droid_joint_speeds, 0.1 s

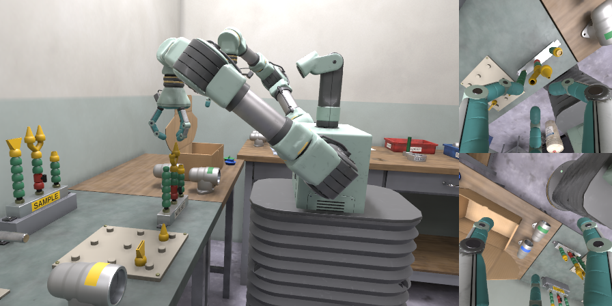R joints 150 47 -106 95 -109 151 79, 358 -286 334, 0 0 -100, 0 100 0, 142, tips 0 -82 147, 71 41 147, -71 41 147. L joints 128 16 -100 83 -93 117 -73, 466 45 240, 0 -1 -100, -16 -99 1, 44, tips 0 31 134, 26 -15 135, -25 -15 135. Torso joints 246. Base. Camera 170 951 384, 14 -97 -19, -99 -15 3

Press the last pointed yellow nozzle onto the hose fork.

[0.00, 0.01, -0.01, 0.00, 0.00, 0.00, -0.01, 0.00, 0.000, 0.000, 0.000, 0.000, 0.000, 0.000, 0.000, 0.000, 0.000, 0.02, 0.58, -0.11, 0.54, -0.09, -0.03, 0.28, 0.61, 0.000, 0.000, 0.000, 0.000, 0.000, 0.000, 0.000, 0.000, 0.000, 0.000, 0.000, 0.000, 0.00]
